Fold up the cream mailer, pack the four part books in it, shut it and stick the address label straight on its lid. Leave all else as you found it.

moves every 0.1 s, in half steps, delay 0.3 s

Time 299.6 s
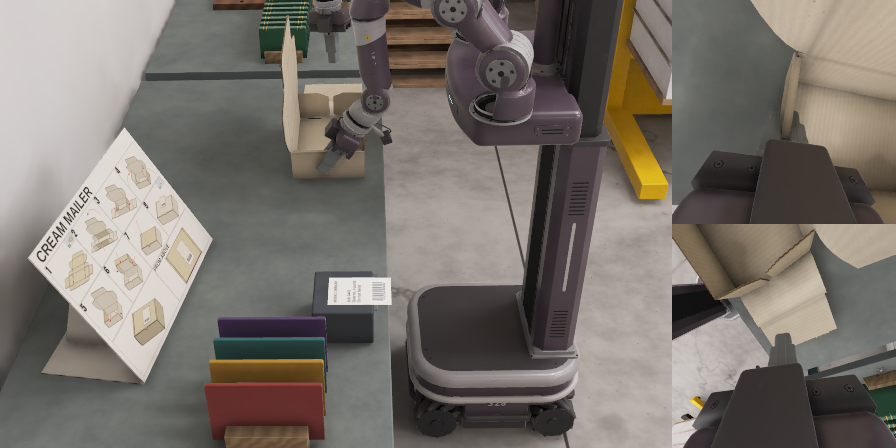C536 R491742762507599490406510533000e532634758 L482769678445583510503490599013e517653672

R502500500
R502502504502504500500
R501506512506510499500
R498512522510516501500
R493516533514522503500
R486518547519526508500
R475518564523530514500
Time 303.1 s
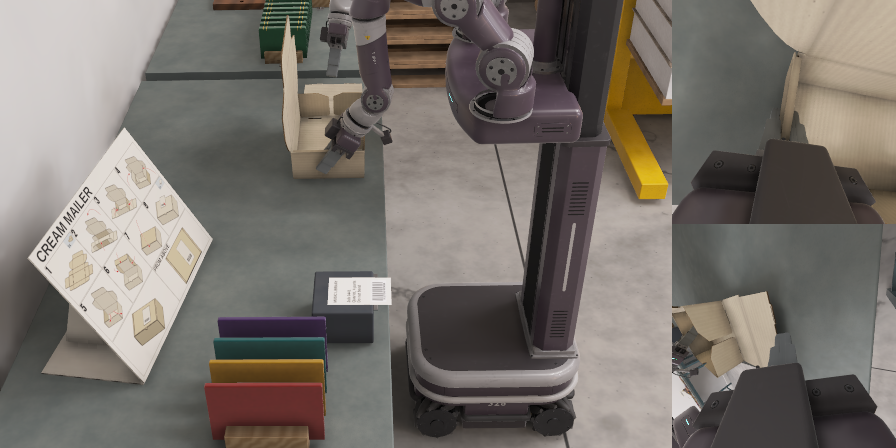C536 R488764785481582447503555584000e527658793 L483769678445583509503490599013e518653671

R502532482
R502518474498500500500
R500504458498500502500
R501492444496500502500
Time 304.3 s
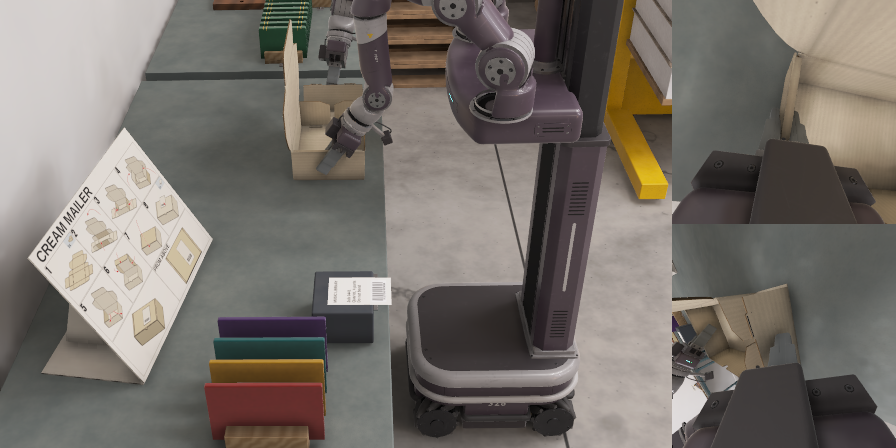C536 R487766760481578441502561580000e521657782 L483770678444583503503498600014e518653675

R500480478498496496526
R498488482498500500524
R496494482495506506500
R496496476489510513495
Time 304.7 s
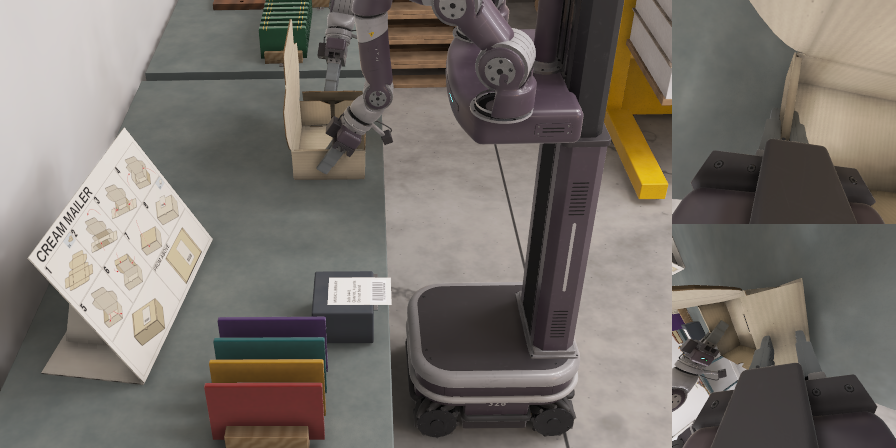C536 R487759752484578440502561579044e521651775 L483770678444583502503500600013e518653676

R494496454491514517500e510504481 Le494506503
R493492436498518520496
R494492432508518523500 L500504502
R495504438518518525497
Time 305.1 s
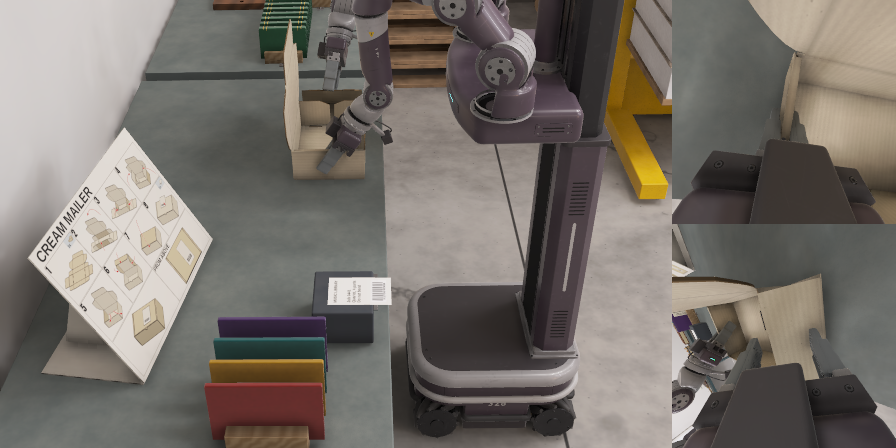C536 R486758748478575438502564577069e522651774 L483770678444583501503500600013e518653676

R494520452532516523500
R495534464542512520500 L497504508500504500500
R498546476546508516491
R499554486547504512483
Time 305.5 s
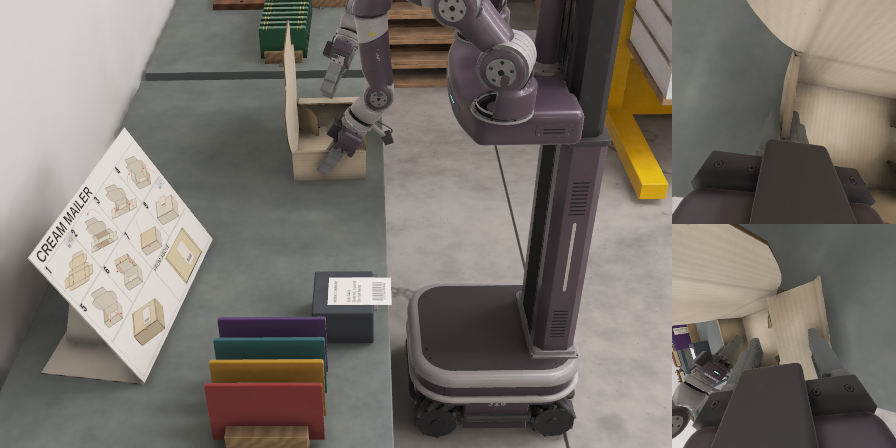C536 R485754739458576450502556583066e528645763 L483770677444583501501500600014e518653676

R498550500539502507500
R503540508530500503494
R503538508524500500500
R503534510522500498488
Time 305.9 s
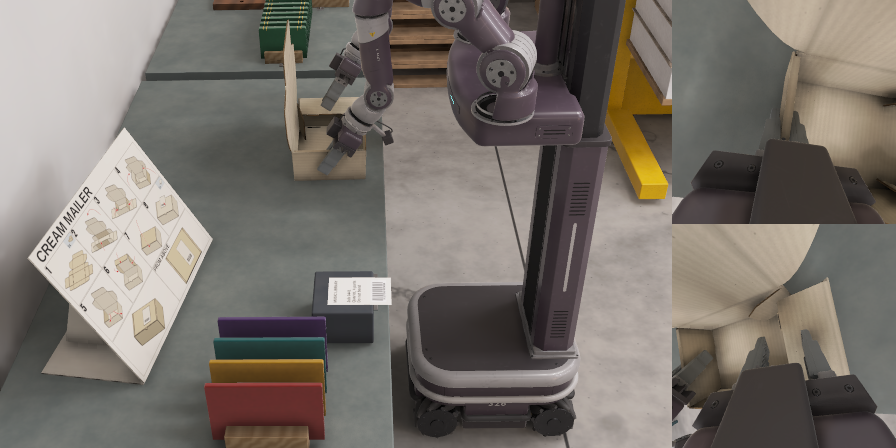C536 R484760735445582483503522597048e534647746 L483770678444583501502500600014e518653677

R503522514516500499500e495520488 Le494504499
R504510518512500499487
R503502516508500499500
R501496506506500499483
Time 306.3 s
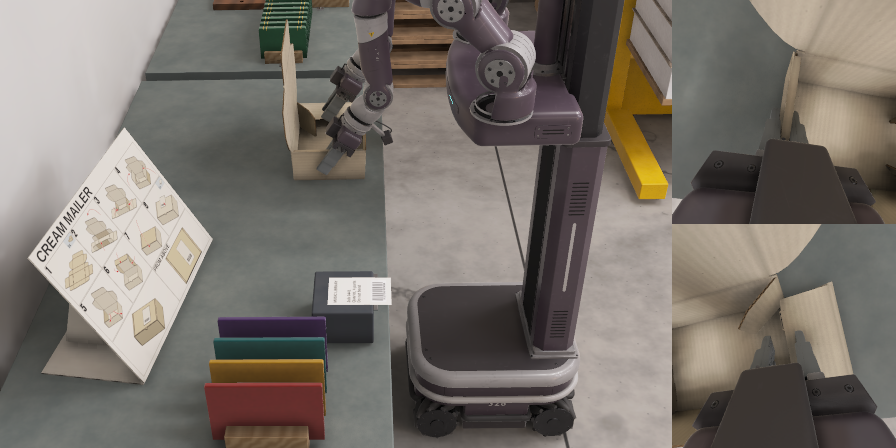C536 R484768737444583500503502600031e531653739 L483770678444583501502500600013e518653677

R500494502506500499500
R502496502508500499500
R502498502
hold
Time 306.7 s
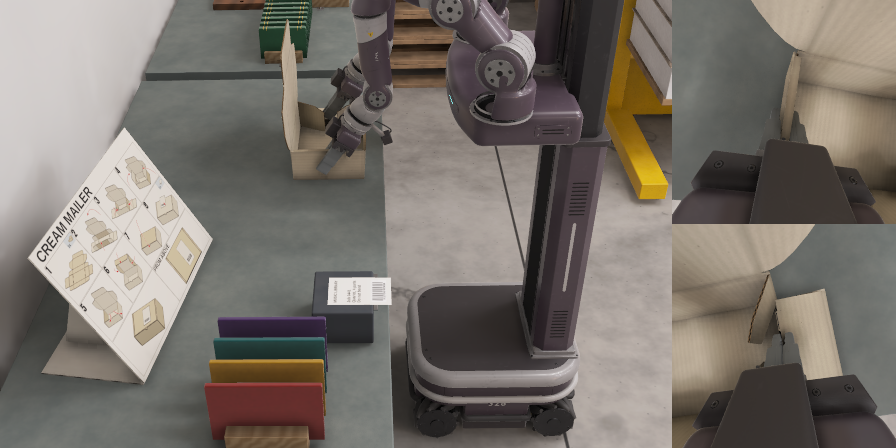C536 R485769739444583506503495600000e532654738 L483770678444583501503500600013e518653677

hold
R500476504494500501500
R501452510486500501500
R499432516478500502500
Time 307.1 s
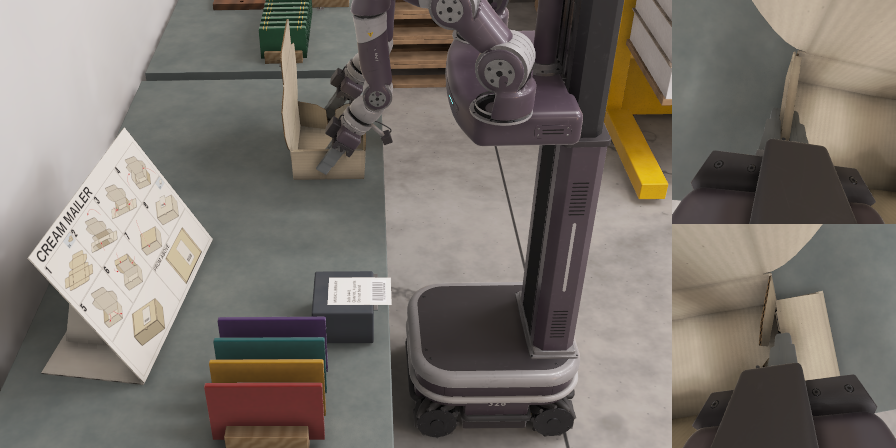C536 R485768740445583509503491600000e531654737 L483770678444583502503500600013e518653677

R498420520470500501500
R498420528464500501500e537438559 Le498504498
R501426538462500499500
R500436548458500500500
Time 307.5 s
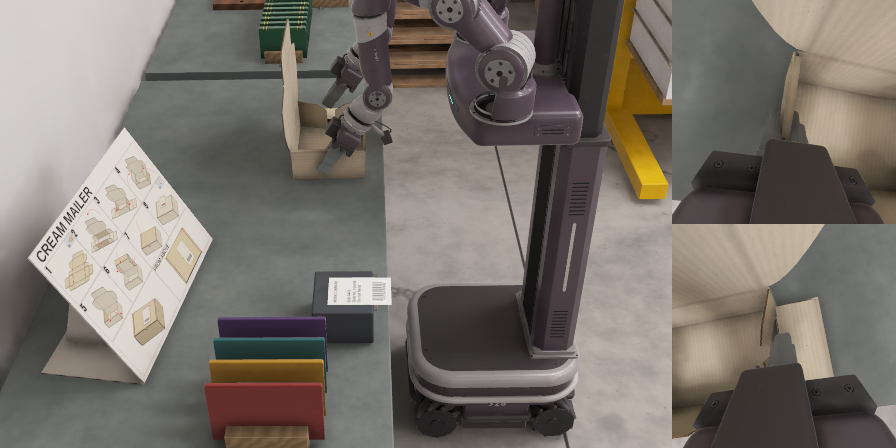C536 R485760742444583501503500600000e537646743 L483770678444583502503500600013e518653677

R501444556454500500500
R502456552460500499500
R506472542472500498500
R504486522484500499500
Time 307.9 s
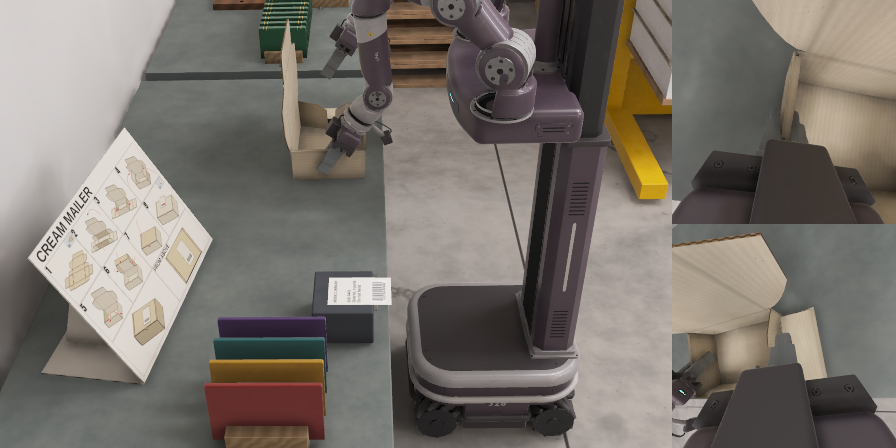C536 R485744750443580480503527596000e543634756 L483770678444583502503500600013e518653677

R501494506
hold
hold
R503516488508500501500
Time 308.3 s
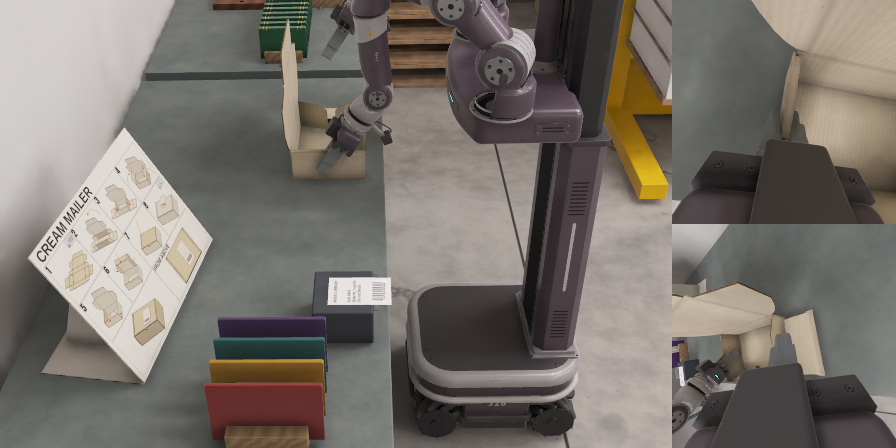C536 R485738759443574463503547588000e542632768 L483770678444583501503500600013e518653677

R504534478518500500500
R503550466526500500500
R505560461532500499500
R507568461534500499500
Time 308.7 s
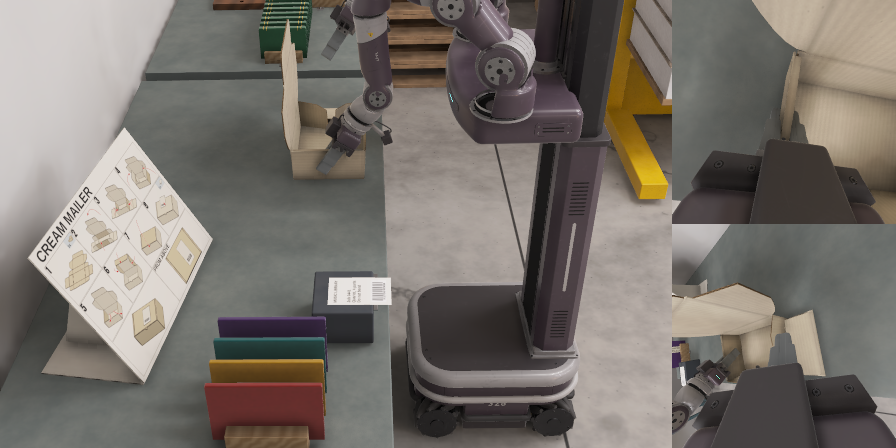C536 R485739759443574464503545589000e542632768 L483770678444583501503500600013e518653677

R509570463532500499500
R509570465532500501500
R509566463530500499500
R506550453528500500500
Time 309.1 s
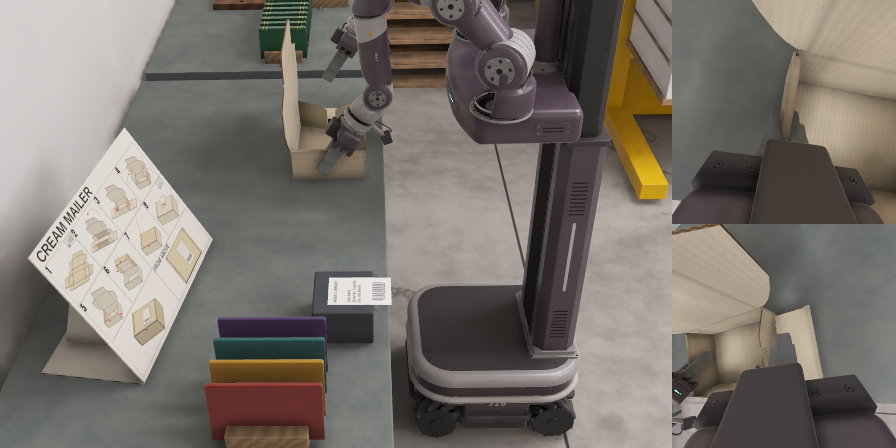C536 R485751751444580480503526597000e538639758 L483770678444583502503500600013e518653677

R503532444524500500500
R502516448518500500500
R503506460510500499500
R502500478
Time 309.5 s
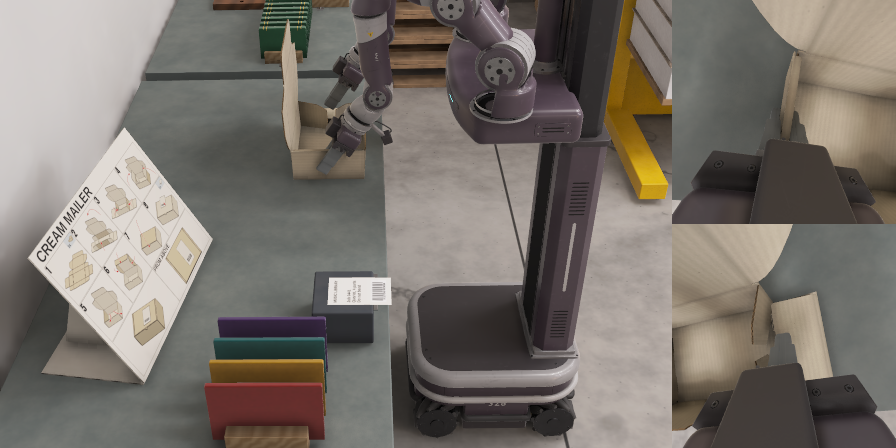C536 R486765742444583497503505600000e534650745 L483770678444583502503500600013e518653677

hold
hold
hold
hold
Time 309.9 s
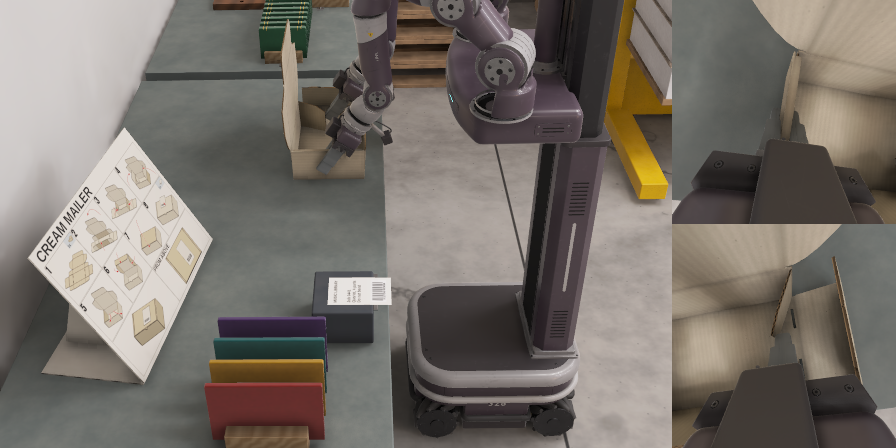C536 R486767733445583504503496600000e533652734 L483770678444583502503500600013e518653677

hold
R501478512496500500500
R500454522490500501500
R500428526482502502500
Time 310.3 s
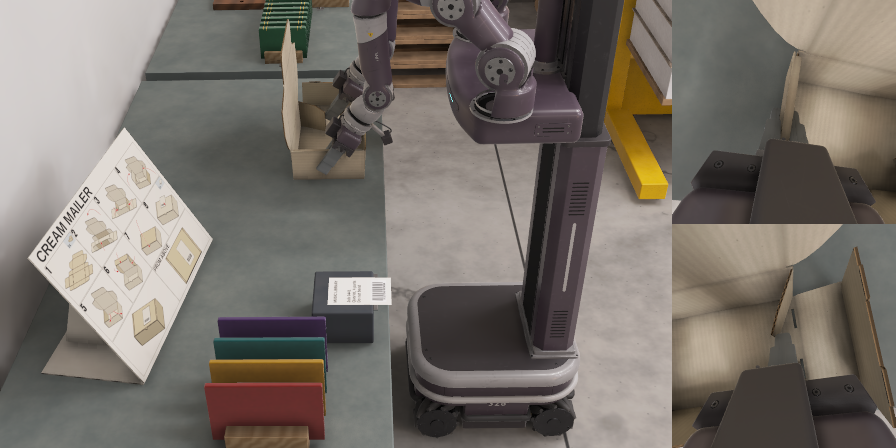C536 R486767733445583504503497600000e533652734 L483770678444583502503500600013e518653677

R498414528476500502500
R500420542472500500500
R499434558468500501500
R500454572464500499500
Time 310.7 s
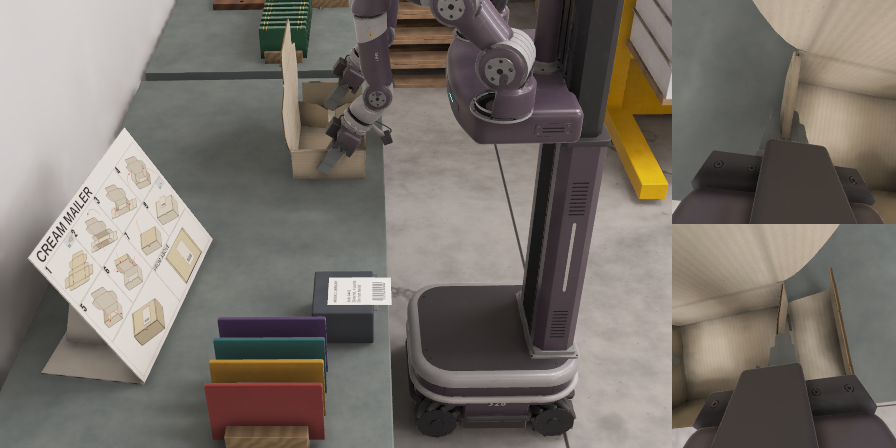C536 R486758737444583498503504600000e538645741 L483770678444583502503500600013e518653677

R501474580462500499500
R503508582462500499500
R503538578462500499500
R503562558464502501500
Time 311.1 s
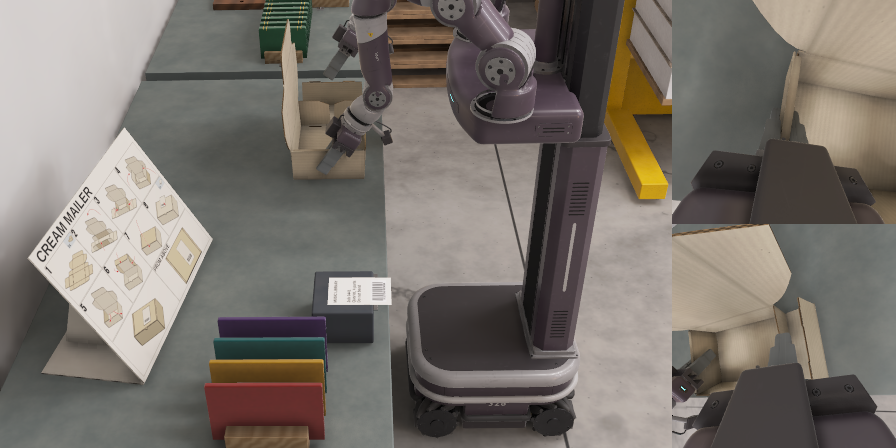C536 R486744749443580480502526597000e544634756 L483770678444583502503500600013e518653677

R501574536470502501500
R499582510476502502500
R497586494482502502500
R497574488490500501500
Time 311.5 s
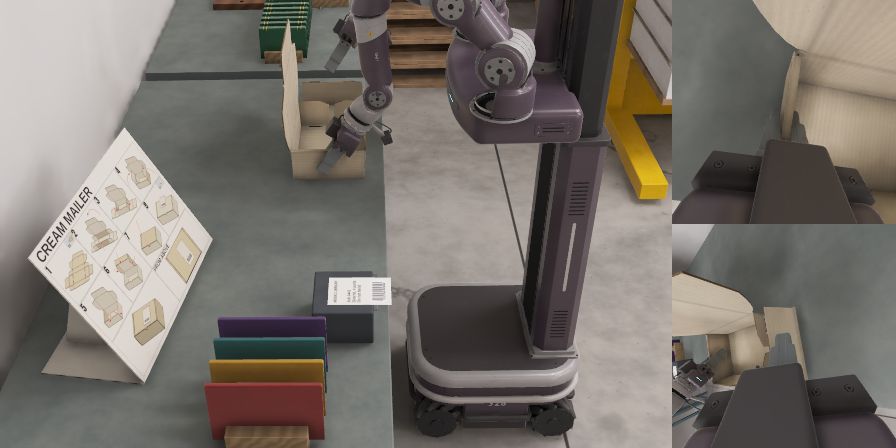C536 R487751765443571459503551586000e536644779 L483770678444583502503500600013e518653677

R497554488494500501500
R499528490
R499510494
hold
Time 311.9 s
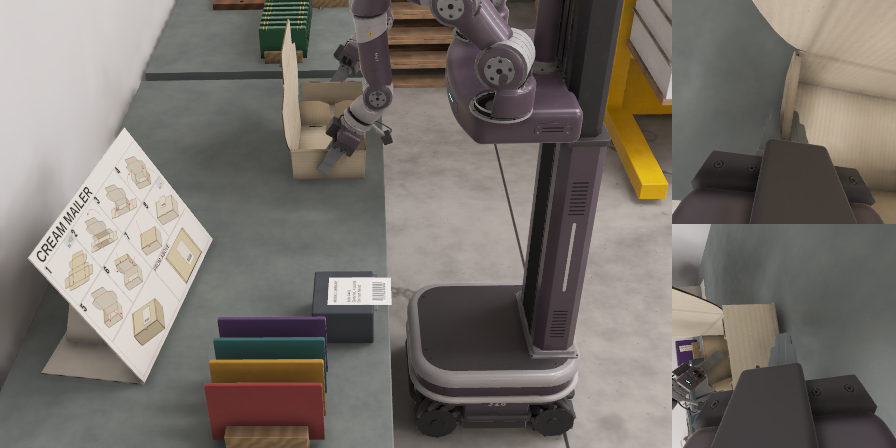C536 R486769766443564449502563577000e528664789 L483770678444583502503500600013e518653677

hold
R502498482
R501496466
R501486462
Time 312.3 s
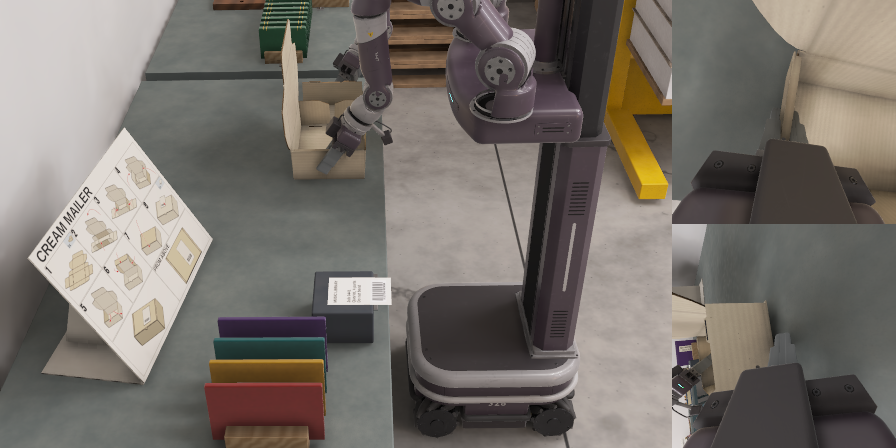C536 R485773765443564448502564577000e527668790 L483770678444583502503500600013e518653677

R501474466
R501466464502500500500
R501460462504500500500
R500462458510500501500
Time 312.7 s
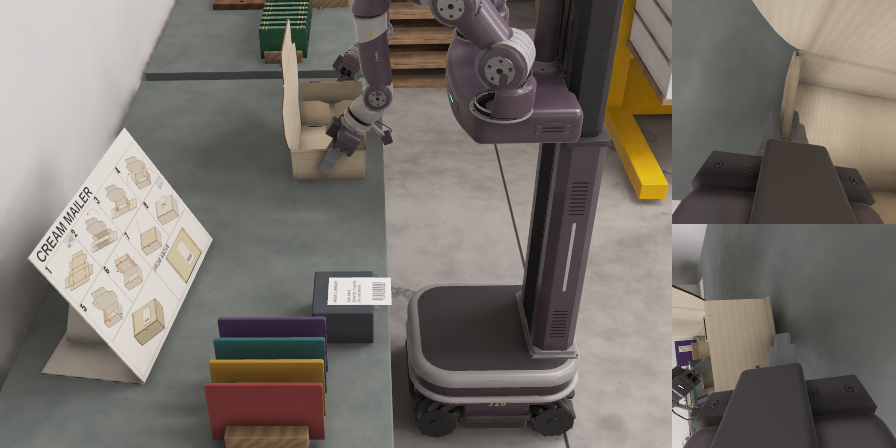C536 R485771760443564449502564577000e525666786 L483770678444583502503500600013e518653677

R500466456516500501500
R500476454518498500500
R500486458516498499500
R502494472512500499500
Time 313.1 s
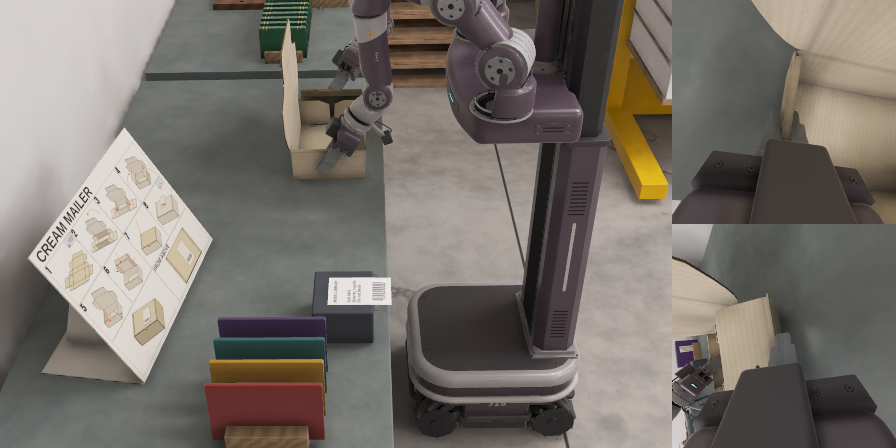C536 R485764752442566452503561579000e526658777 L483770678444583502503500600013e518653677

hold
R502500520496500500500
R502504548490500501500
R501502562488500501500
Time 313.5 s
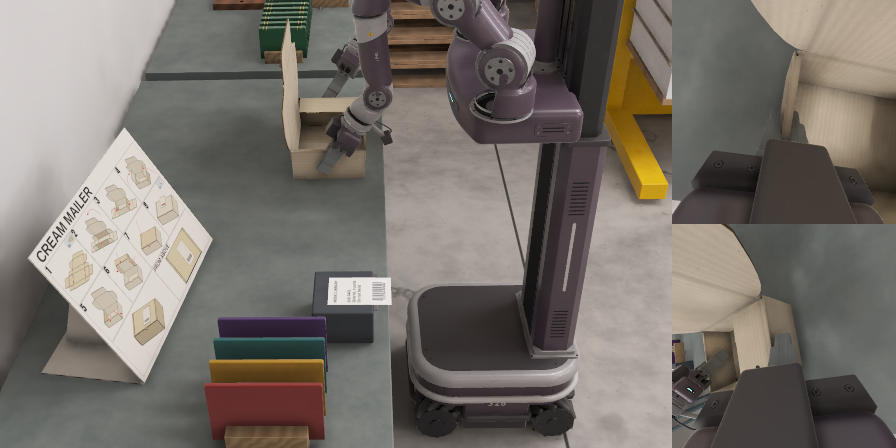C536 R485761744443571460503551586000e526651765 L483770678444583502503500600013e518653677

R503494556490500501526
R502476518
R500460478502500500540
R501464464504500500540
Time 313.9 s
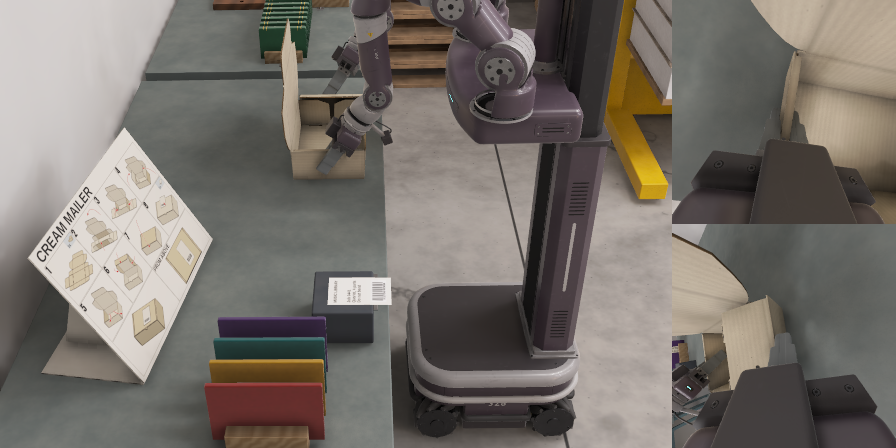C536 R485761752443569456503555583000e527653774 L483770678444583502503500600013e518653677

R501476470502500500523
R501490484
R501496494
hold
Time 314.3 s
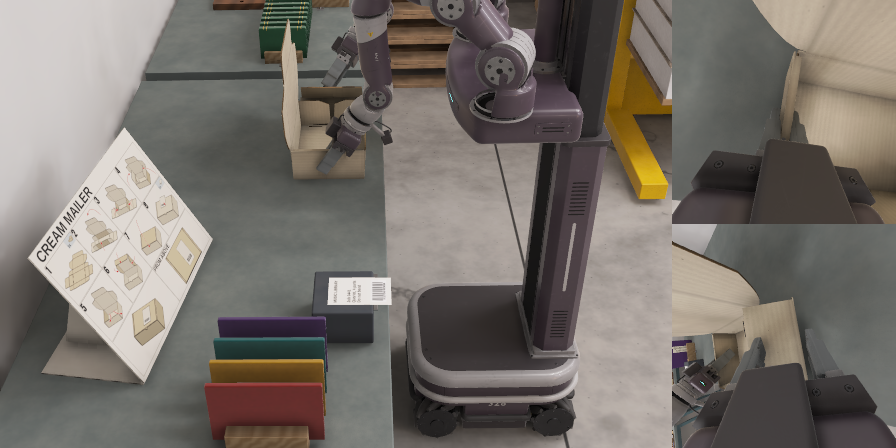C536 R485755752443569456503556583066e530648772 L483770678444583502503500600013e518653677

hold
hold
R499514492494500501500
R498526482490500501496
R500518474
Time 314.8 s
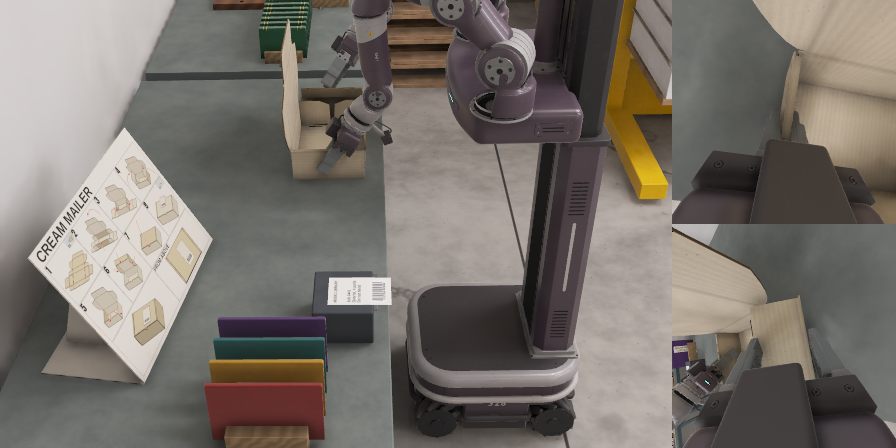C536 R485754750443569456503556583068e530647771 L483770678444583502503500600013e518653677

R501504468500498500496
R503500460508498499500
R502504456514498497497 L500502502
R500510454522498496500
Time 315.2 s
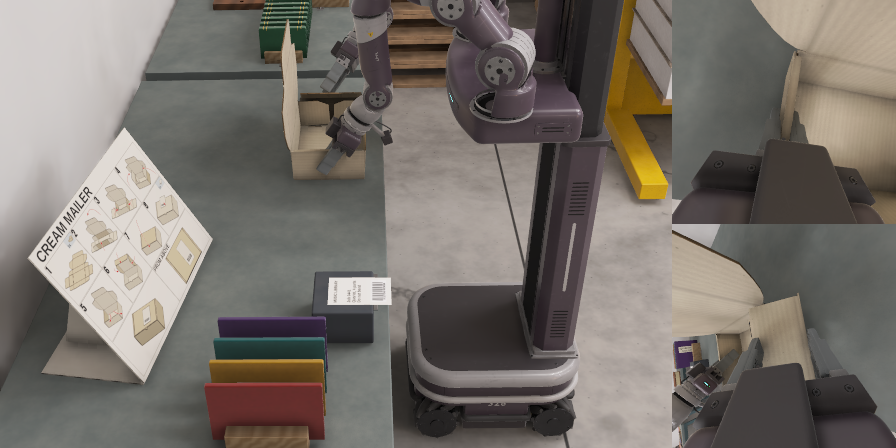C536 R484757748442567454503559581065e528650771 L483770678444583501503500600013e518653677

R500516454530498497497
R500520458532498497500
R499526464532500495500
R500542476530500495500
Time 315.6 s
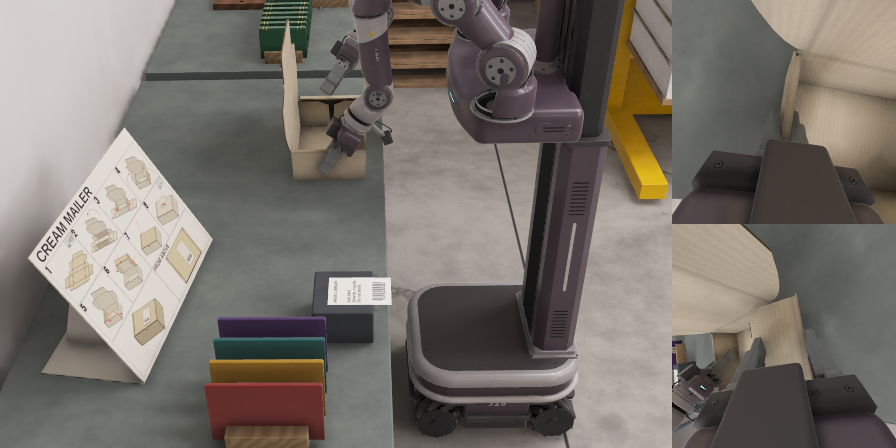C536 R484754742442572463503547588058e530645761 L483770678444583501502500600013e518654677

R501556488526498496493
R500570498522498494500
R494502503500500500500 L494502501500500500500
hold
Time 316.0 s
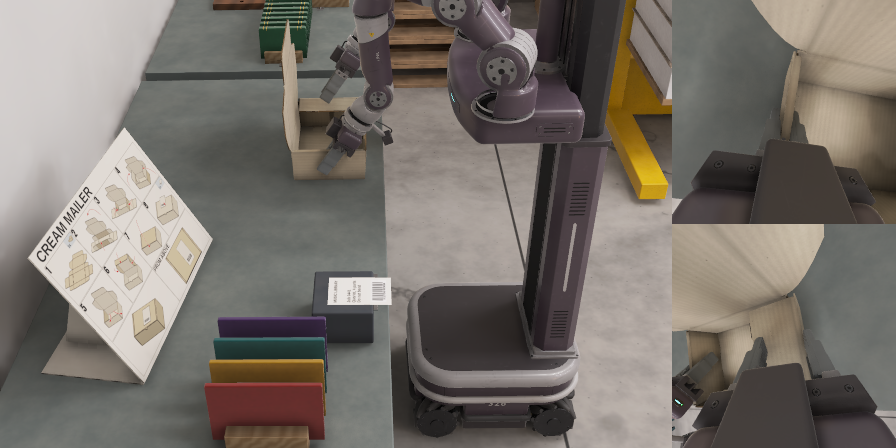C536 R484754736442580483503523597054e534642746 L483770678444583501502500600013e518654677

hold
hold
hold
R500506496482496496507
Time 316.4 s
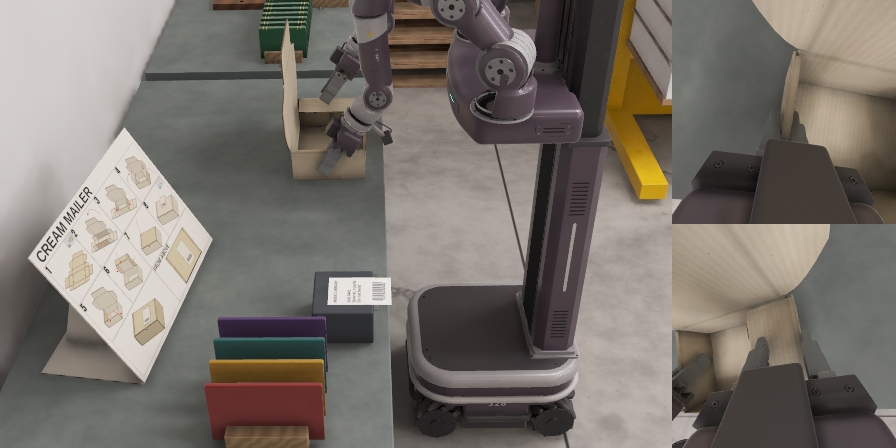C536 R483755736441580487503519598047e535642745 L483770678444583501502500600013e518653676

R499512492467494495515 L500502502
R499518492459494495500
R499526490462496497500
R499536488474500496500
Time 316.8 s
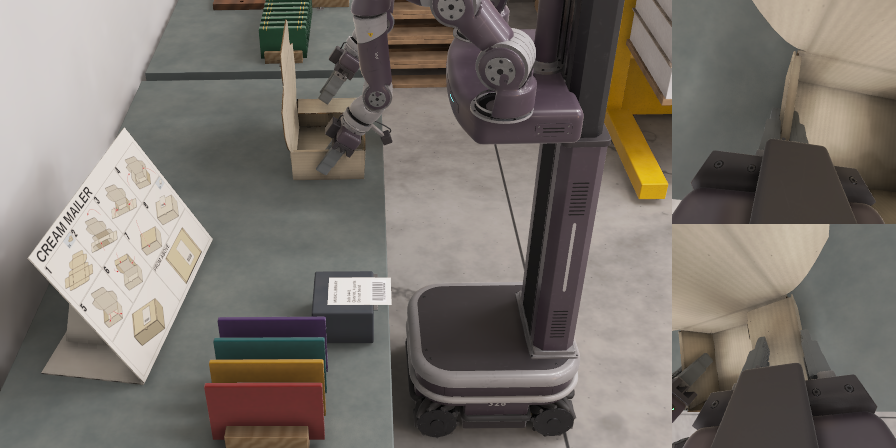C536 R483754736442580482502523597047e534642747 L483770678444583501502500600013e518654677

R499548484490500497516
R496504498500500500495 L496502498500500500500
R496502500
R494498499
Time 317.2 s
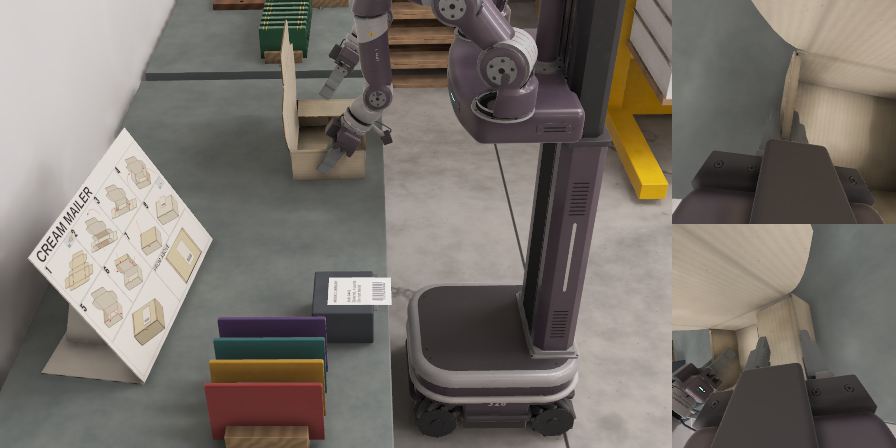C536 R483753736442574464500544590053e530644755 L483770678444583500501500600013e517654677

hold
hold
hold
R502498518494500499500
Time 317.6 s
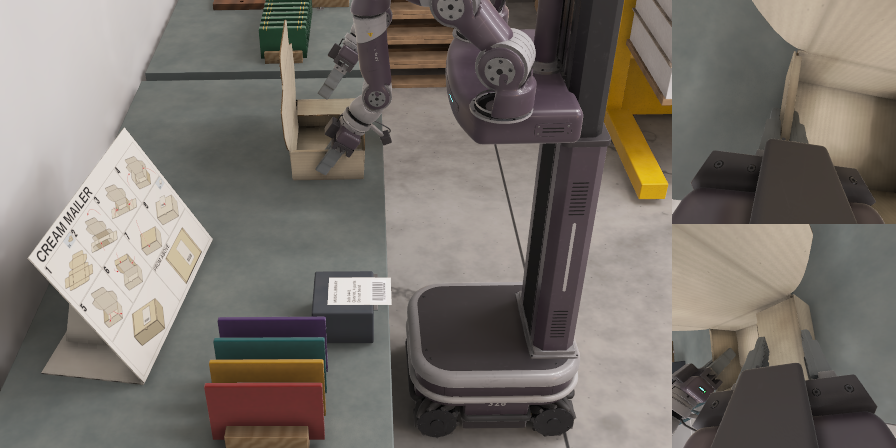C536 R483753736442574465500543590048e531643755 L482770678444583500501501600013e518654677

R503498538486500497508
R502504552482500498500
R503512554482500498519
R500518552482500500500
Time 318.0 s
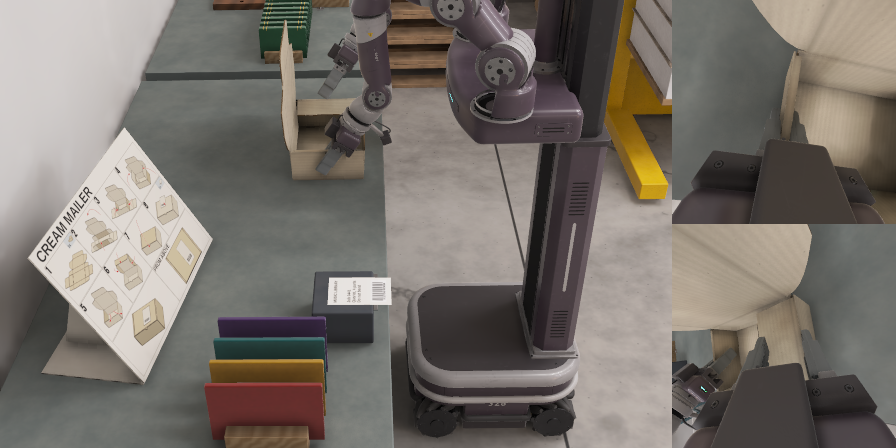C536 R483753737443573463500545589048e530644756 L482770678444583500501500600013e518654677

R502520542482500500500 L500502500
R502522518488500501500
R501522494494500501500
R502512474
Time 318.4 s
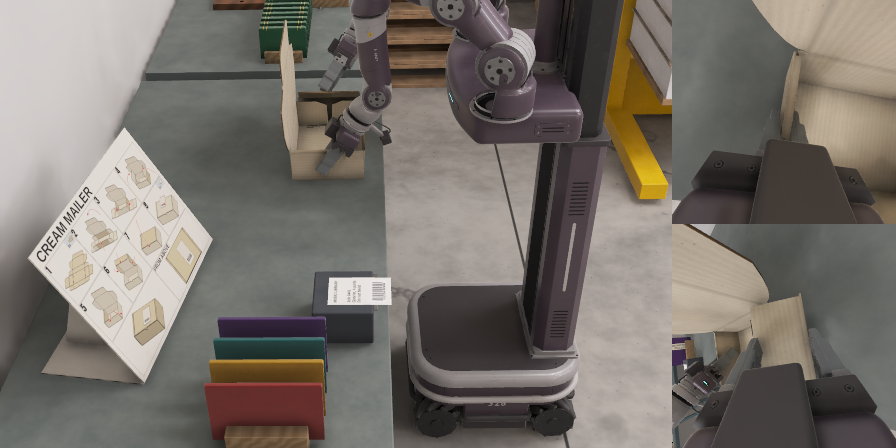C536 R483756749444569454501556583069e528649771 L482770678444583500501500600013e518654677

R501498466
R503488464504500500500
R501484468508500501497
R501488470512500501500
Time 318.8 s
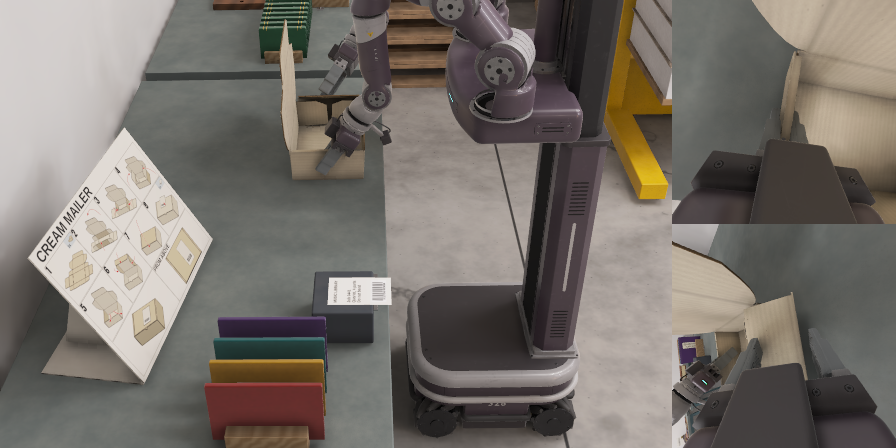C536 R483760749444565449500562579068e526654774 L482770678444583500501501600013e518654677

R501490468514500501496
R501496468518500500500
R501500468522500500500
R501506470524500500500
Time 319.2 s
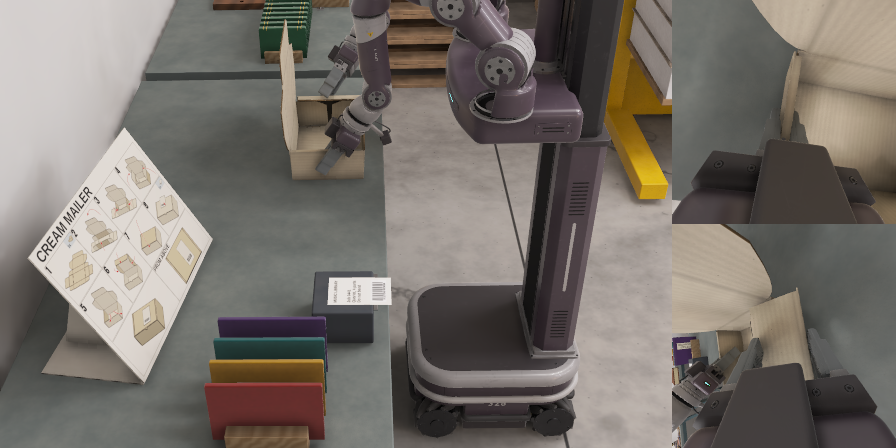C536 R483757742444568453501557582066e526650766 L482770678444583500501500600013e518654677

R502512476526500500496
R503520486530500499500
R501526494532500499494
R502530500532500499500
